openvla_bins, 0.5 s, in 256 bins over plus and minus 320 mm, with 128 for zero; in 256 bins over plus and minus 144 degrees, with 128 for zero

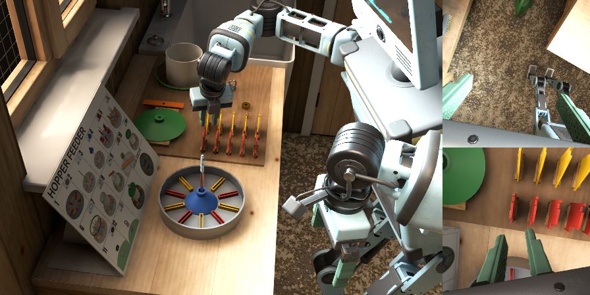R -37 -77 1493, -10 61 79, 97 -13 22, 24. L 176 166 850, -4 74 67, -15 -67 73, 110. Base. Camera 1082, 4 -74 -67

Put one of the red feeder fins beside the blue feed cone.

124 131 152 119 140 138 50 128 128 128 128 128 128 255 128 128 128
